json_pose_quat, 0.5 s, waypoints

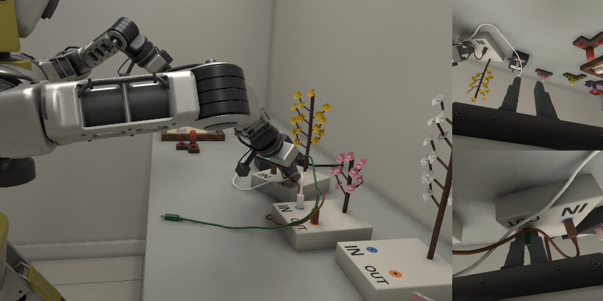R 646 -10 60, 67 22 -71, -31 95 0, 12. L 433 250 229, 71 -3 -71, 4 100 0, 25. Base. Camera 152 -779 385, 36 89 -29, 93 -37 4
{"right": {"position": [0.646, -0.010, 0.060], "rotation": [0.376, -0.146, 0.913, 0.060], "gripper": 0.012}, "left": {"position": [0.433, 0.250, 0.229], "rotation": [0.383, 0.019, 0.923, -0.009], "gripper": 0.025}, "base": [0.000, 0.000, 0.000]}

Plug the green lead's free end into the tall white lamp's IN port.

{"right": {"position": [0.634, -0.014, 0.074], "rotation": [0.375, -0.145, 0.914, 0.060], "gripper": 0.025}, "left": {"position": [0.433, 0.250, 0.228], "rotation": [0.380, 0.023, 0.924, -0.011], "gripper": 0.024}}
